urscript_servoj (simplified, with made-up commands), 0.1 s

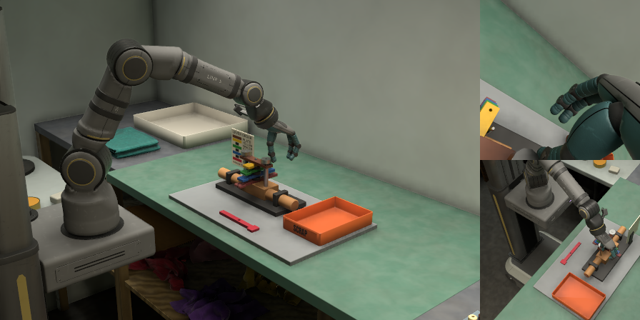R joints 39 19 25 99 -14 28 7, 550 -138 142, -1 0 -100, 97 -25 -1, 37, tips 9 15 104, 20 65 106, 5 65 105. Torso joints 528. Base. Camera -522 -1301 711, 59 73 -34, 78 -63 -1
servoj([0.6775, 0.3345, 0.4373, 1.7230, -0.2432, 0.4812, 0.1263])
rq_move(139)
set_thumb([0.009, 0.015, 0.104])
set_index([0.020, 0.065, 0.106])
set_middle([0.005, 0.065, 0.105])
set_torso([0.528])
set_base([0.000, 0.000, 0.0000])

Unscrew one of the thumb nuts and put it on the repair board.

servoj([0.6212, 0.3001, 0.4187, 1.7658, -0.2741, 0.4690, 0.2032])
rq_move(140)
set_thumb([0.014, 0.016, 0.105])
